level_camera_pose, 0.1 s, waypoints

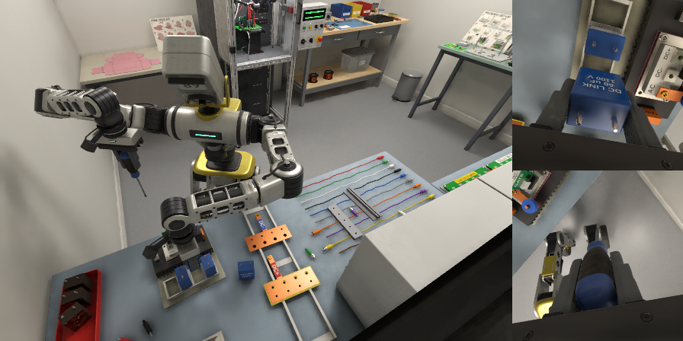R -383 509 559, 0 100 0, -99 0 11, 29. L -185 669 339, 0 100 0, -48 -1 88, 50. Base. Camera 807, 0 69 72, 100 0 0
R404627390500600500401500511029 L454667335500600500452499588050 B500500500

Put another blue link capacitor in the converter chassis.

R404627390500600500400500510000 L454680334500600500453500588040
